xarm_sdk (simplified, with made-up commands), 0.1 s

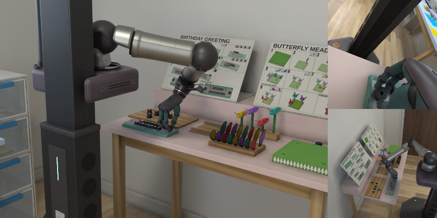R 387 -58 34, 0 0 -100, -95 30 0, 13, tips 7 32 123, 25 60 125, 3 60 124, -10 41 58, -21 40 52. Base. Camera -1005 -1055 589, 77 57 -27, 60 -80 2
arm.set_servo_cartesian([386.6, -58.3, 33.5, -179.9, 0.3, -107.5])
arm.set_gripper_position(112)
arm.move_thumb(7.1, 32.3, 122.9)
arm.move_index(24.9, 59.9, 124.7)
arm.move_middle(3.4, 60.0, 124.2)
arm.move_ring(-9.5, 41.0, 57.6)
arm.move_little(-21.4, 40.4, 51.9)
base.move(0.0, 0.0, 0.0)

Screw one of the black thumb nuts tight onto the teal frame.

arm.set_servo_cartesian([385.4, -57.9, 34.0, -179.9, 0.3, -123.5])
arm.set_gripper_position(3)
arm.move_thumb(23.2, 68.5, 106.3)
arm.move_index(20.8, 43.2, 117.2)
arm.move_middle(4.9, 44.7, 116.8)
arm.move_ring(-10.5, 41.5, 56.1)
arm.move_little(-21.3, 41.3, 51.4)
base.move(-0.1, -0.1, 0.0)
